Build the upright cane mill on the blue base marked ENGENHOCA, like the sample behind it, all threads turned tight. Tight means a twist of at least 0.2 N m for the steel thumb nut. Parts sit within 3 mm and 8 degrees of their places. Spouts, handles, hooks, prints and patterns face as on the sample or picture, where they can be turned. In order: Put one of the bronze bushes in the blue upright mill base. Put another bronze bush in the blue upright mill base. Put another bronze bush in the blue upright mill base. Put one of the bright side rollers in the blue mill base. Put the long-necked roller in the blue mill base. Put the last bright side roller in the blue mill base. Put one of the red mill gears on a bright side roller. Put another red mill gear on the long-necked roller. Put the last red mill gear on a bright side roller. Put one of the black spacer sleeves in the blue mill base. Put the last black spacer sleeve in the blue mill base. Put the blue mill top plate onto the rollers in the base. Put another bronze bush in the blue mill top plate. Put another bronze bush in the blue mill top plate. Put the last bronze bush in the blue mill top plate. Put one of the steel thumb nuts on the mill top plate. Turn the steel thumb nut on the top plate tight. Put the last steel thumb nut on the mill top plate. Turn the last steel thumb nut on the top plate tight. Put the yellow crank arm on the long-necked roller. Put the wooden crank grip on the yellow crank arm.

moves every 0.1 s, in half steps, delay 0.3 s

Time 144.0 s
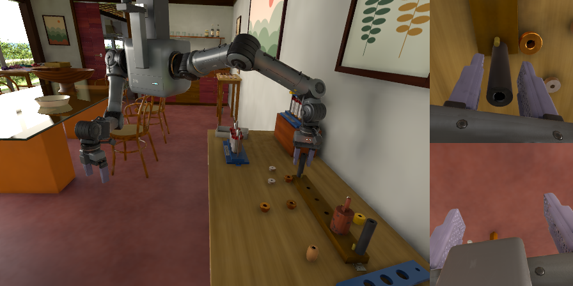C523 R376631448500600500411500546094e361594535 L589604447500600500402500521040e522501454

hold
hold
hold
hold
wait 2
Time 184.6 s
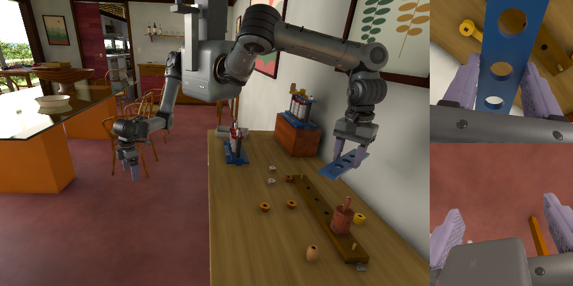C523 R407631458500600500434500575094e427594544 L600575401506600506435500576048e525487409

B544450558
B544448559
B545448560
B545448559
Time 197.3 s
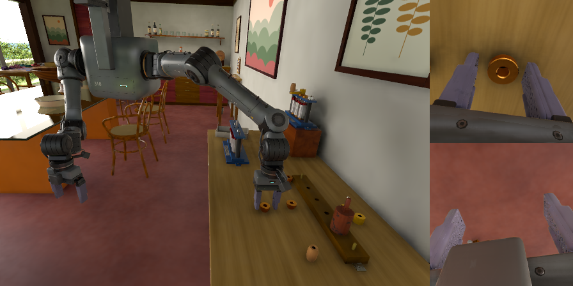C523 R370631413500600500402500521094e333594493 L545621399500600500400500495052e488512435

hold
hold
hold
hold
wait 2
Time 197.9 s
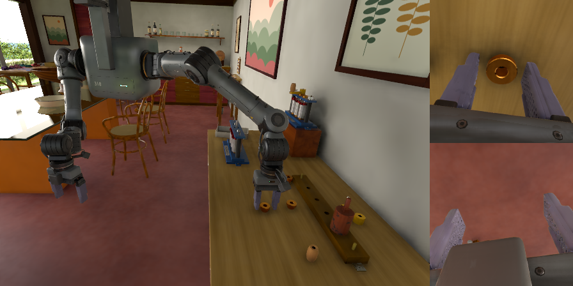C523 R370631413500600500402500521094e333594493 L544621399500600500400500495043e488512435

hold
L500478503
L499454507500502500500
L492434517500504500500
L487422532500504500500
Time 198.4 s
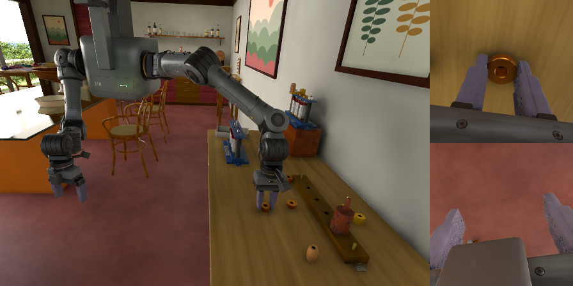C523 R370631413500600500402500521094e333594493 L544620399500600500400500495032e488512435

L482416543500506500500
L480418550503508500500e458428501
L480420550501508501500
L480420547501508501500
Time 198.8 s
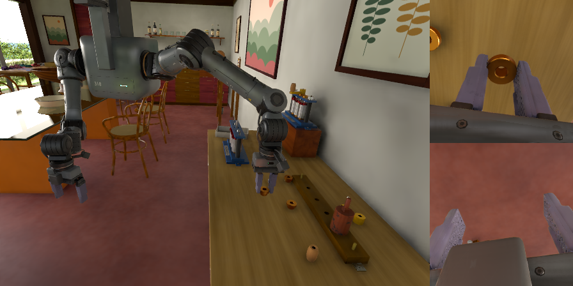C523 R370631413500600500402500521094e333594493 L542605404500600499400500498032e482500434

L480422547500506500500
L482426546500506500500
L484444540501506501500
L487464532501506501500
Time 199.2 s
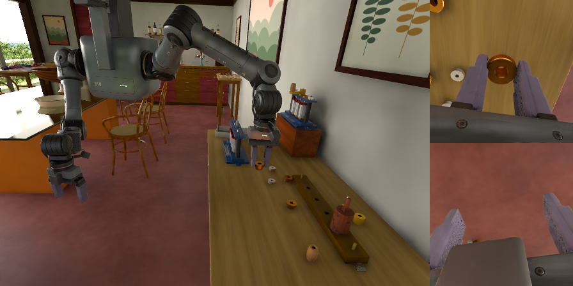C523 R370631414500600500402500521094e333594493 L538587415500600500400500504032e473486434

L493484516
L497496503
hold
L500500500
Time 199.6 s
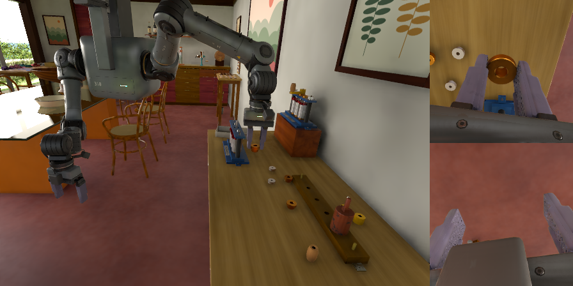C523 R370631414500600500402500521094e333594493 L535576423500600499400500508032e466477436

B499500501
B492496508
B480490520
B467483533
B458477544
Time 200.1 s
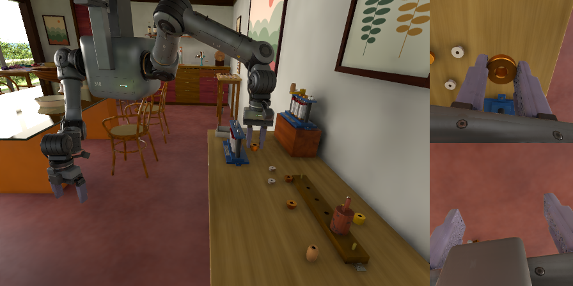C523 R370631413500600500402500521094e333594493 L534576423500600500400500508032e466477437

B453474550
B452474550
B456477545
B465481536
